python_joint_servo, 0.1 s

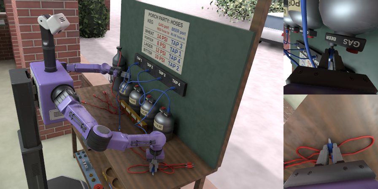R joints 42 81 119 88 60 83 100, 447 -517 27, 1 1 -100, -88 47 0, 18. L joints 47 59 129 89 126 23 111, 681 248 248, 75 -64 -16, 65 76 -1, 18. Torso joints 758. Base. Camera -166 -1292 984, 48 75 -45, 86 -50 8
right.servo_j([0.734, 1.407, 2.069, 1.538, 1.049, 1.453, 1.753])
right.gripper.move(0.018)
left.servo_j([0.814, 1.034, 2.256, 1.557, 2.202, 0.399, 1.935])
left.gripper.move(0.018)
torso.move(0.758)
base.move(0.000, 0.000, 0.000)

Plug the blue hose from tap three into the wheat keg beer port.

right.servo_j([0.781, 1.483, 2.102, 1.662, 1.131, 1.482, 1.807])
right.gripper.move(0.000)
left.servo_j([0.823, 1.037, 2.242, 1.553, 2.193, 0.405, 1.947])
left.gripper.move(0.000)
